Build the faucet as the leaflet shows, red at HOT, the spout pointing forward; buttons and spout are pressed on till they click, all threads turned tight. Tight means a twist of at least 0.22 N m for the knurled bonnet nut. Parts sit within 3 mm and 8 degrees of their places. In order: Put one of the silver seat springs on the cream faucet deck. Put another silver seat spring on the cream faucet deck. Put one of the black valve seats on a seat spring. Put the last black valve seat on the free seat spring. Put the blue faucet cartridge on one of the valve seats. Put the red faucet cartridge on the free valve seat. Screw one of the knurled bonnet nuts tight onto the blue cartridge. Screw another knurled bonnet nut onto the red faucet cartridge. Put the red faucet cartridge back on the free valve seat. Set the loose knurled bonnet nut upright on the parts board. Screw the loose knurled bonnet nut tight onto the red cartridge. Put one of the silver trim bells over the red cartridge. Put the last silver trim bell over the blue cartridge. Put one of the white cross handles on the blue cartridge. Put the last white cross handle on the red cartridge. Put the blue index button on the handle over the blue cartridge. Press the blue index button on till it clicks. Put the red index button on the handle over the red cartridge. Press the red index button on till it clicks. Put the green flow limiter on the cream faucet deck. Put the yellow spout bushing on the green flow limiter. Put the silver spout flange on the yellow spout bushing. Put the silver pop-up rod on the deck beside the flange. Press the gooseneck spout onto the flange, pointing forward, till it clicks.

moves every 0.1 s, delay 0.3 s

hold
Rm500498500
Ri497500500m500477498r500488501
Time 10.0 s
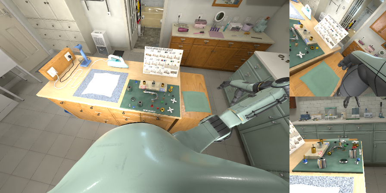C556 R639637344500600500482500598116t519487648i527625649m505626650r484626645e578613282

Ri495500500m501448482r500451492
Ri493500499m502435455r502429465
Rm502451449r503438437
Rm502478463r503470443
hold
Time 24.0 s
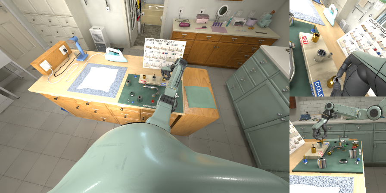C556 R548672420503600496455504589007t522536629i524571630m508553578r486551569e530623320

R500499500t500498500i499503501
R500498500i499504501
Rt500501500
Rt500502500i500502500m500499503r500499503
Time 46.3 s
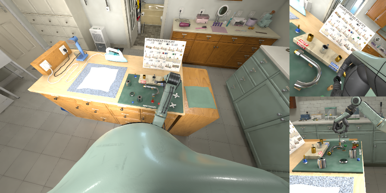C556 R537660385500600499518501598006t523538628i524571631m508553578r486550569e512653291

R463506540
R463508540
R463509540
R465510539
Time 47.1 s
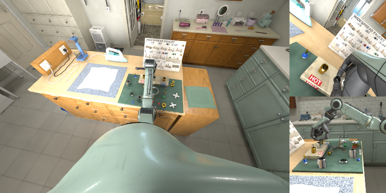C556 R505665420500600499518501598006t523538628i524571631m508553578r486551569e499639312

R497506503
R500503501
R501501500
hold
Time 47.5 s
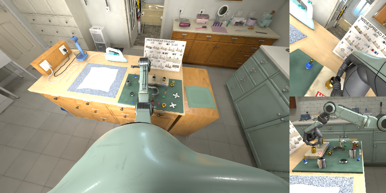C556 R498669427500600499518501598006t523538628i524571631m508553578r486551569e497637315

hold
R501503500
R502505500
R501506499
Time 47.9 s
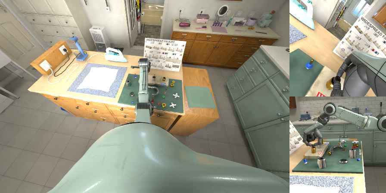C556 R498669428500600500518500598006t523538628i524571631m508553578r486551569e497637315

R500505499
hold
hold
R500501500t500503499i500497499
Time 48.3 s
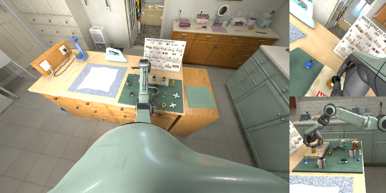C556 R499671427500600500518500598006t523538628i524571631m508553578r486551569e497637314

Rt500501500i500499500
Rt500499500i500501500
hold
Rt500499499i500502500
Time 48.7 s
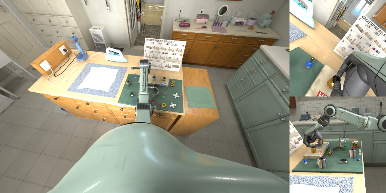C556 R499672428500600500518500598006t522538628i524571630m508553578r486551569e497638314

R500500501
R500498501t500498500i499503501
R500496500
Ri500502500m500500501r500500501
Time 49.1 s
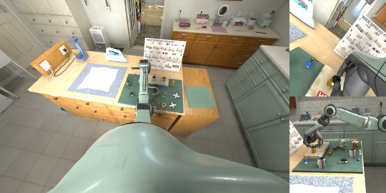C556 R499672428500600500518500598008t522536628i524572630m508553578r486551569e497637314

Rt500501500i500502499m500499505r500499505
Rt500502500m500499508r500499506
Ri500501500m500499508r500499507
Ri500501501m500500505r500499505
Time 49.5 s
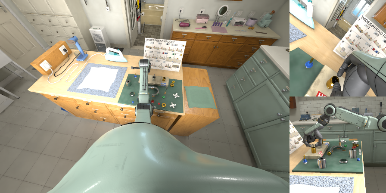C556 R499671427500600500518500598011t522535628i524575630m508553579r486550571e497637314

Rt500497505i499505507m499500507
Rt500484516i500520517m499502525
Rt500469520i503537519m498525550r500500501
Rt501460515i506541511m500564555r500500501
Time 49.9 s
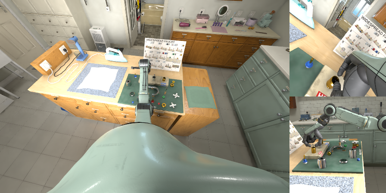C556 R499671427500600500518500598010t522536629i524577632m508552588r486549578e497637314

Rt499468505i506528502m501564537r500500502
Rt497482499i505512498m502546513
Rt497491498m501522501
hold
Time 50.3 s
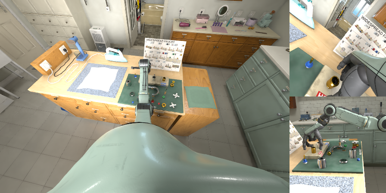C556 R499671427500600500518500598099t523495650i528622650m507604649r486549579e497637314

hold
R499500501t500502501i500501500m500499500
R497499501t500506501i500498499m500494499
R495499502t500509501i500494499m500491499
